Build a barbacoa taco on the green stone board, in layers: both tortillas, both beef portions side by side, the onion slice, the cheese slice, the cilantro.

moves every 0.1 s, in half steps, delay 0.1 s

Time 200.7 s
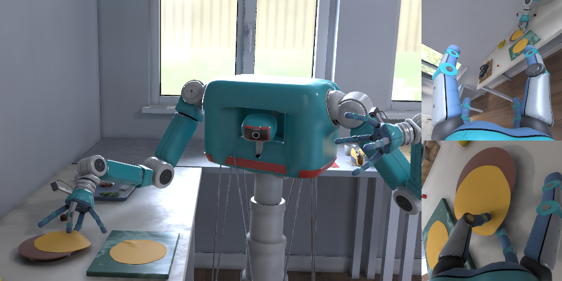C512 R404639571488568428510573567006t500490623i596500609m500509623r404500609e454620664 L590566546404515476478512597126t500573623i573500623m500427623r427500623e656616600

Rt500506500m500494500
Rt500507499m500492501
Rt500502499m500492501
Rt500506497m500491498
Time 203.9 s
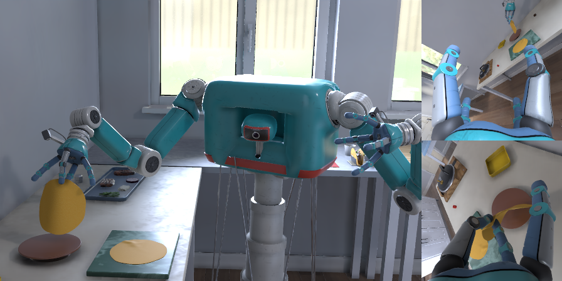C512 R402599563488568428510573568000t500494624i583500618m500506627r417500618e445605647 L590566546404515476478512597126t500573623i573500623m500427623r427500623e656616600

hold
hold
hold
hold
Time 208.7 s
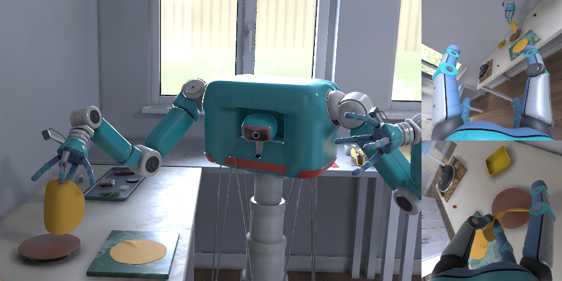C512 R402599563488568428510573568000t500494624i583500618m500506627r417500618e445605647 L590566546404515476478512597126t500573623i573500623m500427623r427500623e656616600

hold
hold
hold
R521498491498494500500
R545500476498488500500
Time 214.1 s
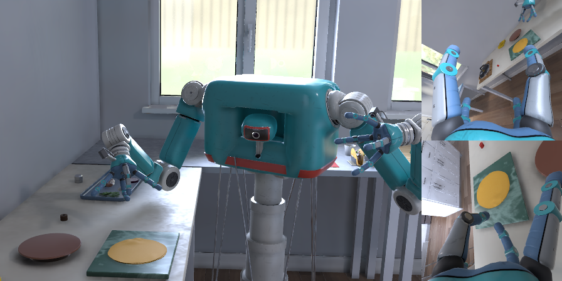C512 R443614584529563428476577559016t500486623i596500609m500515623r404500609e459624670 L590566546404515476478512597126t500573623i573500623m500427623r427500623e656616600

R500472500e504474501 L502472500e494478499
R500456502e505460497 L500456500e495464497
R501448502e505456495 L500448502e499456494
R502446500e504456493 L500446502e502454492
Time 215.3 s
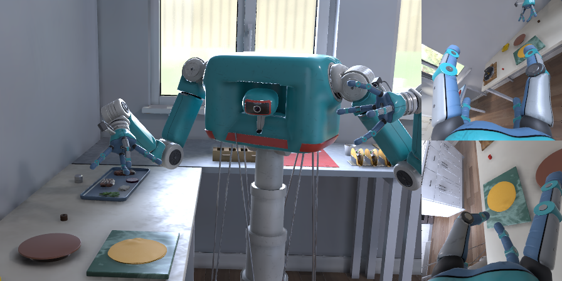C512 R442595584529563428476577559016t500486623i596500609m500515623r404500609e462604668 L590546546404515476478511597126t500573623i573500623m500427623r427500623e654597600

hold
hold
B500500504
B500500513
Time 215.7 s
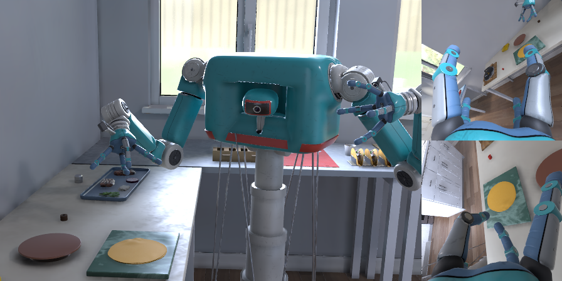C512 R442595584529563428476577558016t500486623i596500609m500515623r404500609e462604668 L590546546404515476478512597126t500573623i573500623m500427623r427500623e654597599

B500500527
R504496501 B500501540
L503498503 B500502550
R501498496 B500502559
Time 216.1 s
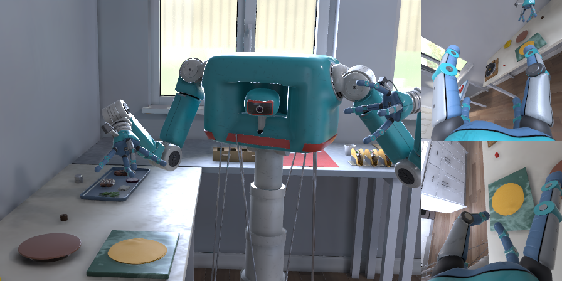C512 R450595573536563431470578556016t500486623i596500609m500515623r404500609e461604659 L601546551407515467468512594126t500573623i573500623m500427623r427500623e659597610

L502498500 B500503568
R500498500 B500505573
B500506577
R502498499 B500507578
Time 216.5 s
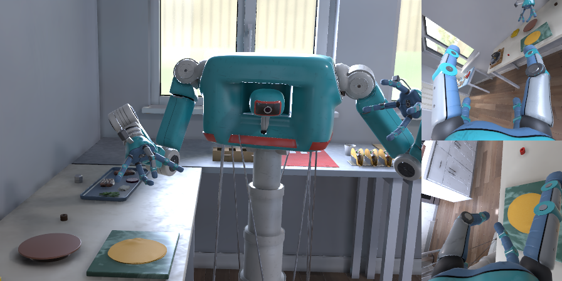C512 R469595554549563440459577548016t500486623i596500609m500515623r404500609e461604640 L621546563416515448450512586126t500573623i573500623m500427623r427500623e665597634

B499509578
B499511574
B499512569
B498514562
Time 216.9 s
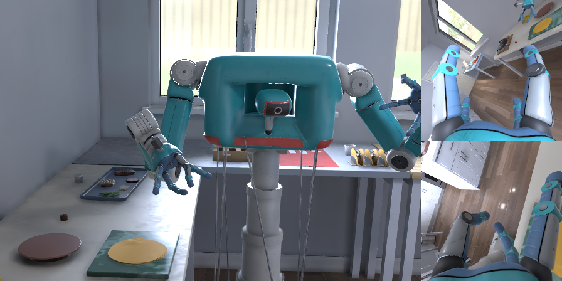C512 R492595537561563453450577538016t500486623i596500609m500515623r404500609e466604620 L639546580429515431432512572126t500573623i573500623m500427623r427500623e666597659

B498516554
B498517547
R500498500 B498519537
B499519526
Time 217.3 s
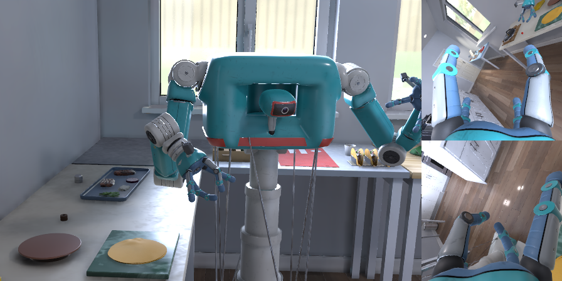C512 R508595531567563461445577531016t500486623i596500609m500515623r404500609e471604609 L647546593439515422423512562126t500573623i573500623m500427623r427500623e664597674

R498498501 B500520516
L500498498 B504521505
R498496501 B515521501
L500498498 B529521492
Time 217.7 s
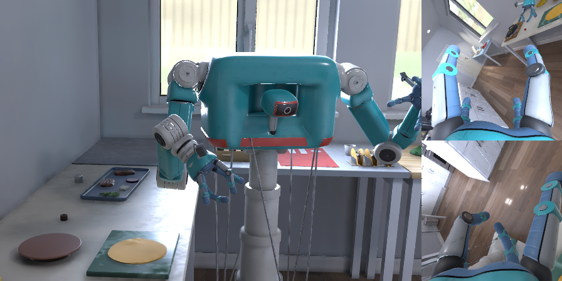C512 R516594527570563465443578527016t500486623i596500609m500515623r404500609e474604602 L651546598444515418419512557126t500573623i573500623m500427623r427500623e663596679

B541519479
R498504491 B551518477
B559517477
B564516476
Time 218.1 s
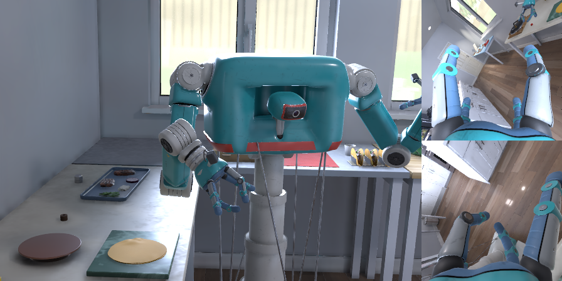C512 R520595507570563466443578527016t500486623i596500609m500515623r404500609e478604582 L655546577445515418419512557126t500573623i573500623m500427623r427500623e667596660

L500498498 B566514476
B566513476
B562512475
B555512475
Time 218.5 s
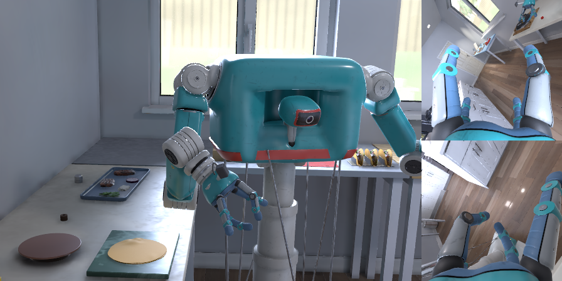C512 R524595480570563466443577528016t500486623i596500609m500515623r404500609e483604556 L660546551445515418419511557126t500573623i573500623m500427623r427500623e672596634

B545511475
B534510475
B521510475
B509510474
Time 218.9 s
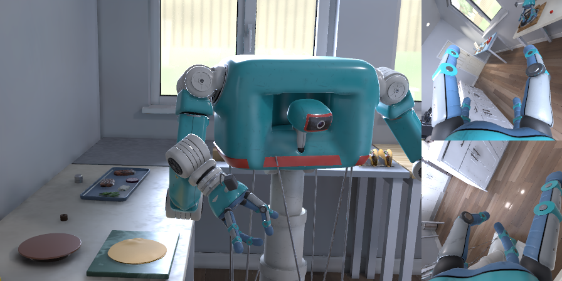C512 R526595467569563465443577528016t500486623i596500609m500515623r404500609e485604544 L662546535443515419420511558126t500573623i573500623m500427623r427500623e675596619

B503510476
B501508481
B501508476
B501507469
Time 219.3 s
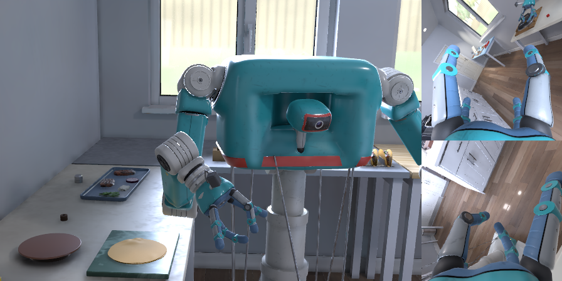C512 R518595470567563460445577532016t500486623i596500609m500515623r404500609e482604549 L658546530438515423424512563126t500573623i573500623m500427623r427500623e677596611

R498498500 L498498500 B501507461
L498498500 B501506453
B501505446
B501504440
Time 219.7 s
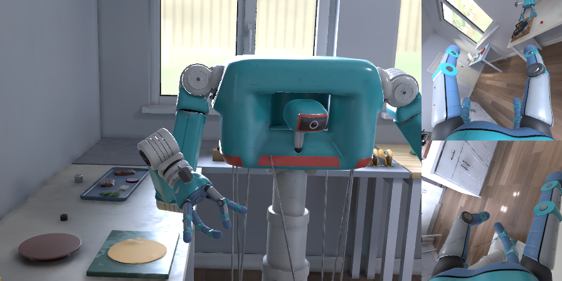C512 R500595478560563451451577540016t500486623i596500609m500515623r404500609e477604559 L648546516427515433434512574126t500573623i573500623m500427623r427500623e678596596

R498498501 B501503434
B501502429
L498498500 B501501424
B501499420
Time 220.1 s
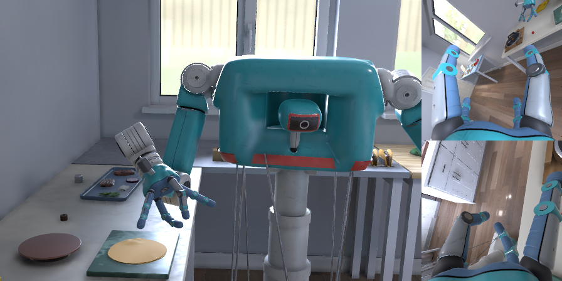C512 R481594490550563441459577548016t500486623i596500609m500515623r404500609e473604576 L633546501417515447448512585126t500573623i573500623m500427623r427500623e677596572

B501498417
B501496415
L500498500 B501495413
B501493414
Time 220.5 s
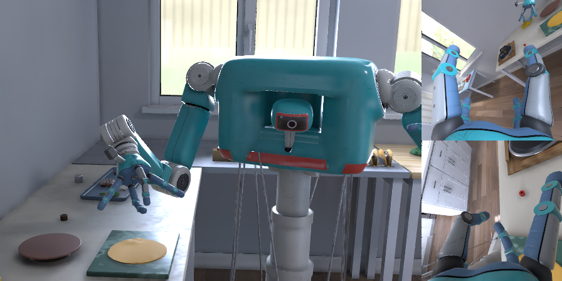C512 R458595515533563430473577557016t500486623i596500609m500515623r404500609e472604597 L607546485405515471473512595126t500573623i573500623m500427623r427500623e670597545

B501491415
B501489417
B501487421
B501486424
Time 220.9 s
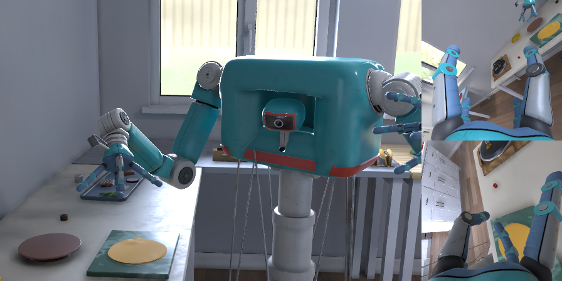C512 R444595537518563425485577561016t500486623i596500609m500515623r404500609e477604617 L584546477402515491493512599126t500573623i573500623m500427623r427500623e656596519

B501484427
B501482433
B502481438
R500498500 B502479446
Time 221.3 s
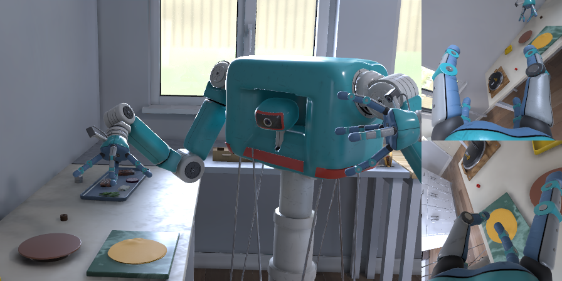C512 R435594565499563423500577563016t500486623i596500609m500515623r404500609e484604634 L556546474402515515517512598126t500573623i573500623m500427623r427500623e638596500

L500498500 B501478457
R500498498 B500477465
B500476468
B499475474
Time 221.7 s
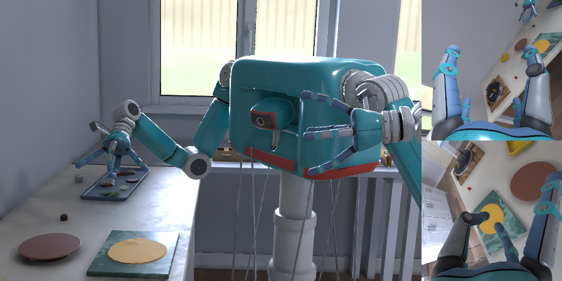C512 R432594576492563423506578563016t500486623i596500609m500515623r404500609e489604641 L545546474404515524526512596126t500573623i573500623m500427623r427500623e627596491

B499474481
L506498501 B499474486
hold
hold
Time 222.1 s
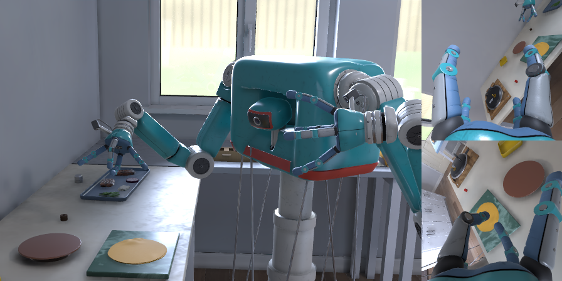C512 R431595581489563423508577563016t500486623i596500609m500515623r404500609e490604644 L540546474405515527529512595126t500573623i573500623m500427623r427500623e623597488

R500498498
hold
hold
hold
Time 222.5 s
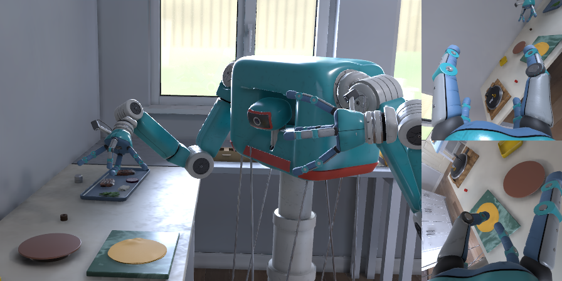C512 R431595580489563423508577563016t500486623i596500609m500515623r404500609e490604643 L540546474405515527529512595126t500573623i573500623m500427623r427500623e623597488

Rt500497501i499500501m500502501r501500501 B500500500
Rt500485504i494500504m500514504r505500504
Rt500467505i486500510m500535505r514500509
R503498503t500454501i480500512m500549500r520500512 L500498502
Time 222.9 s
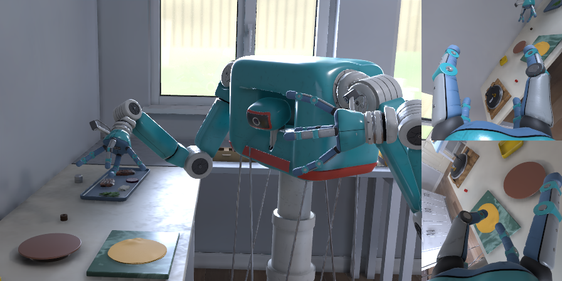C512 R431595579490563423508577563043t500471627i590500613m500528627r409500613e490604643 L540546473405515527529511595126t500573623i573500623m500427623r427500623e623597488

R503496505t500458496i482500510m500545496r518500510
Rt500474495
R500498502t500486496 L498498500
hold
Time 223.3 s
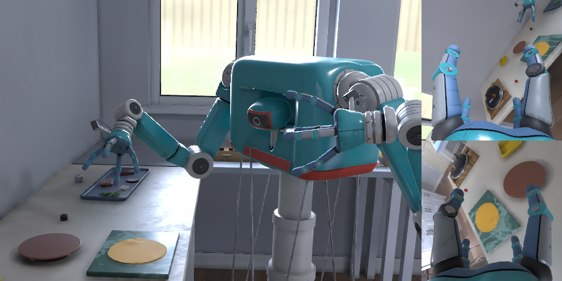C512 R431595580489563423508577563126t500430624i574500623m500571624r426500623e490604643 L540546474405515527529512595126t500573623i573500623m500427623r427500623e623597488

hold
R502496499 L504496501
R498500508502502500500t500510500i492500500m500493499r508500500
R495502528504502501500t500513500i487500500m500489499r512500500 L504498501
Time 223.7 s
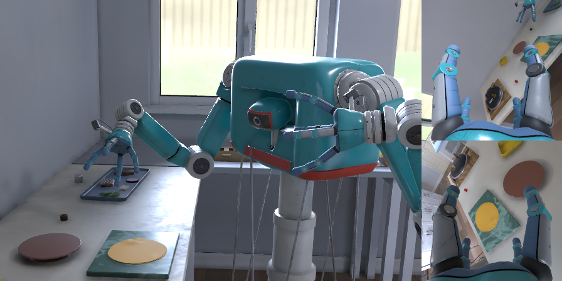C512 R431595581489564424509577563126t500429623i571500623m500571624r429500623e490604644 L540546474405515527529512595126t500573623i573500623m500427623r427500623e623596488

R492506558506504501500t500512500i488500500m500489500r512500500 L504498501
R489508586507508504500t500508500i489500500m500489500r511500500
R486512601509510504500t500506500i495500500m500490500r510500500
R485514605511510505500t500505500i495500500m500496500r504500500
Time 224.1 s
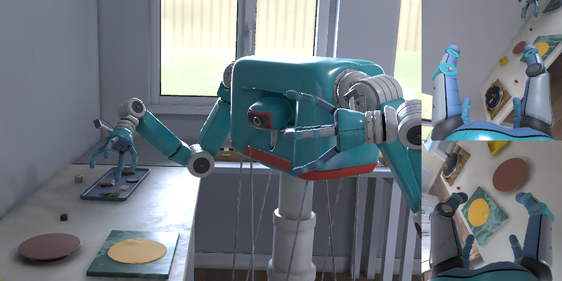C512 R429597598484567428510574567100t500443623i557500623m500556623r444500623e492605653 L540546474405515527529512595126t500573623i573500623m500427623r427500623e623597488

R485514605511510505500t500505500i496500500m500496500r504500500e511496575
R484512607512510503500t500498500i496500500m500496500r504500500e512488587
R484512607512510503500t500506501i482500500m500481499r519500499e516486580
R484514607509510504500t500502500i498500500m500499500r501500500
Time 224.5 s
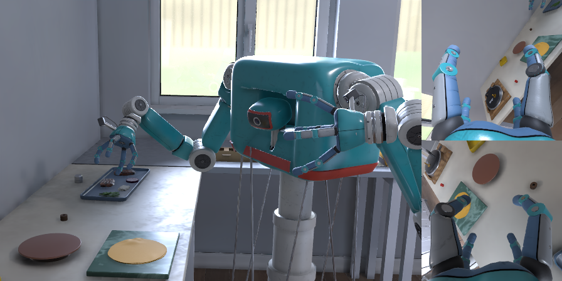C512 R425601621476573435514568572090t500446624i550500623m500549623r451500623e495603670 L540546474405515527529512595126t500573623i573500623m500427623r427500623e623596488

R485514605509510504500t500510499i488500499m500489499r511500499
R485512605511510505500t500500499i507500500m500508500r492500500
R484514607512510503500
R484514607512510503500t500496500i508500500
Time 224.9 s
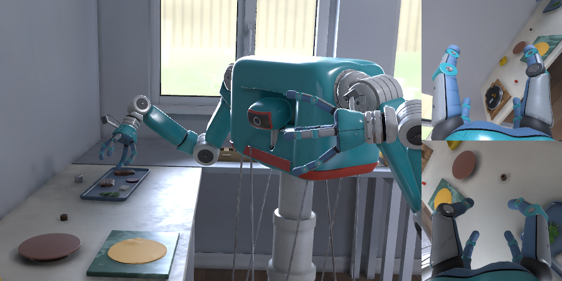C512 R421604644470576443517563576084t500450623i548500624m500548623r452500623e499600681 L540546474405515527529512595126t500573623i573500623m500427623r427500623e623596488

R485514605511510505500
R485514605511510505500
R484514607512510503500
R484512607511510505500
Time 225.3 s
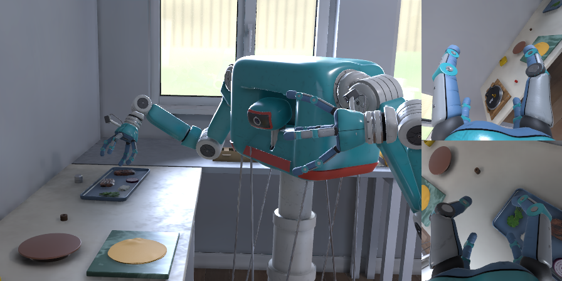C512 R417608667464580452521558579089t500448623i552500623m500552623r448500623e502597690 L540546474405515527529512595126t500573623i573500623m500427623r427500623e623596488

R485514605511510505500
R485514605512510503500
R485514605512510503500
R485514605511510505500
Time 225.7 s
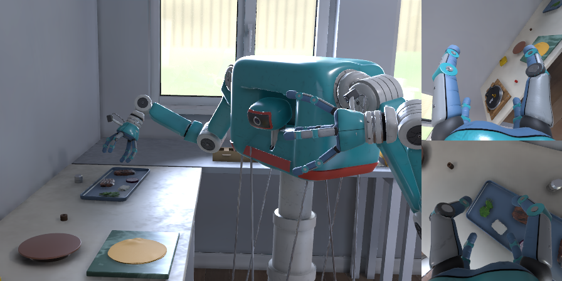C512 R414611690459582461525552582090t500448623i552500623m500552623r448500623e502592697 L540546474405515527529512595126t500573623i573500623m500427623r427500623e623596488

R485514605511510505500
R485514605511510505500
R485516605511510505500
R485522603511512505500
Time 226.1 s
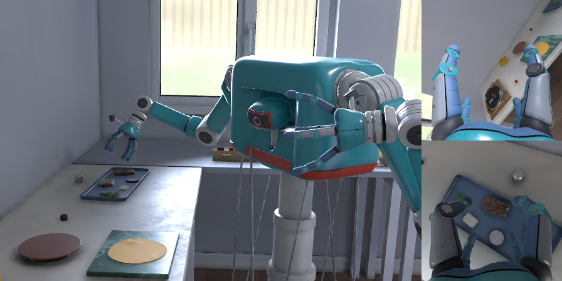C512 R410615714453583470529546584090t500448623i552500623m500552623r448500623e500586702 L540546474405515527529512595126t500573623i573500623m500427623r427500623e623596488

R485532597514512503500
R487546587514510503500
R489552569509508504500
R492546550508508502500
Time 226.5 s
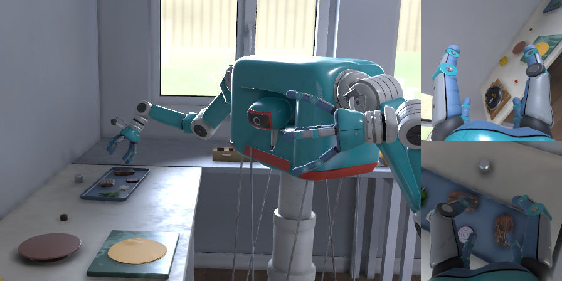C512 R407624733449584481534541585090t500448623i552500623m500552623r448500623e495581704 L540546474405515527529512595126t500573623i573500623m500427623r427500623e623596488

R495532528506506501500
R500512510
R501500502
hold
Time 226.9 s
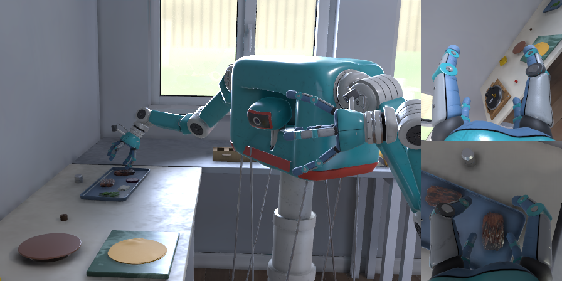C512 R407629736448584484536539585090t500448623i552500623m500552623r448500623e494581703 L540546474405515527529512595126t500573623i573500623m500427623r427500623e623596488

hold
hold
hold
R498498500
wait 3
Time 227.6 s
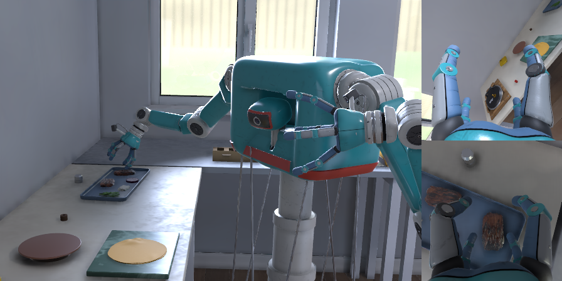C512 R406629736448584484536538585090t500448623i552500623m500552623r448500623e493581703 L540546474405515527529512595126t500573623i573500623m500427623r427500623e623596488

R496512501
R494526501500498500500
R492532500
R494530501
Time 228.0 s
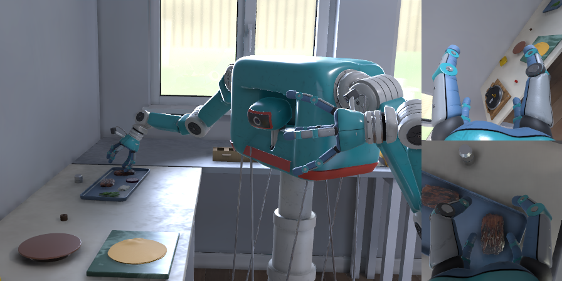C512 R405634737448584484536539585090t500448623i552500623m500552623r448500623e490580702 L540546474405515527529512595126t500573623i573500623m500427623r427500623e623596488

R498522500
R500514500
R500508500
hold
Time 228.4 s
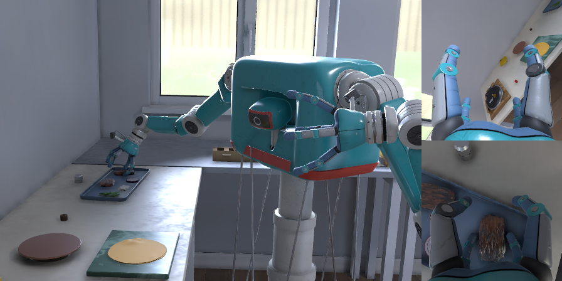C512 R405636737448584484536539585089t500448623i552500623m500551623r448500623e488579701 L541546474405515527529512595126t500573623i573500623m500427623r427500623e623596488

hold
R502502500t500503500i498500500m500497500r503500500
R504500501t500506500i493500500m500493500r508500500
R506500501t500506500i492500500m500492500r508500500
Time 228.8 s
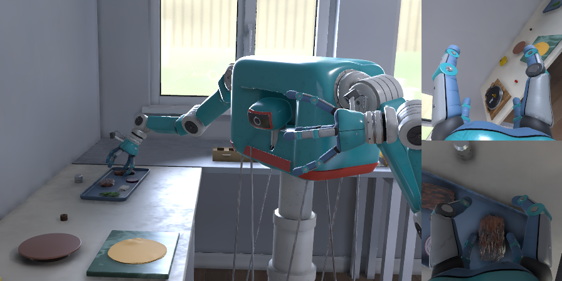C512 R405637737448584484536538585084t500451623i550500623m500549623r451500623e489579701 L540546474405515527529512595126t500573623i573500623m500427623r427500623e623597488

R506500501i494500500
R506498501t500505500i495500500m500494500r505500500
R506500501t500499500i497500500m500497500
R506500501t500504500i495500500m500495500r505500500
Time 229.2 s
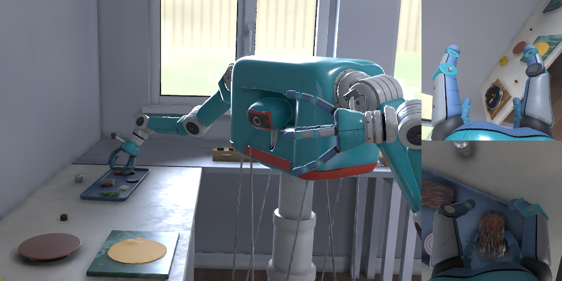C512 R406637737448584484536539585072t500456623i543500623m500542623r458500623e490580702 L540546474405515527529512595126t500573623i573500623m500427623r427500623e623596488

R504500501t500505500i495500500
Rt500505500
Rt500505500i495500500m500495500r505500500
Rt500505500i495500500
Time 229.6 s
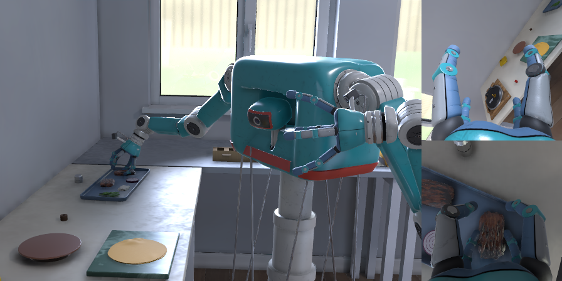C512 R406637737448584484536538585066t500461623i539500623m500541623r459500623e490580702 L540546474405515527529512595126t500573623i573500623m500427623r427500623e623596488

Rt500505500i495500500m500495500r505500500
Rt500505500i496500500m500495500r505500500
Rm500495500r505500500
Rm500498500r501500500
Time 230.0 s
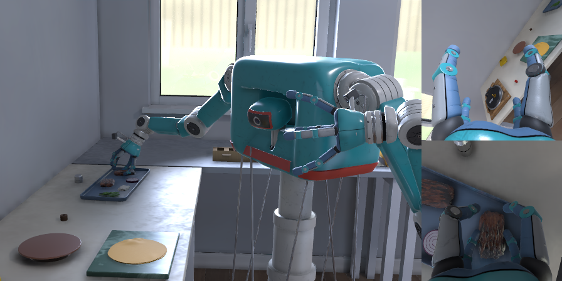C512 R406637737448584484536538585059t500467623i534500623m500540624r460500623e490580702 L540546474405515527529512595126t500573623i573500623m500427623r427500623e623596488

Rt500504499i494500499m500493499r507500499
Rt500501500i499500500m500496500r504500500
Rt500499500m500494500r505500500
Rr505500499
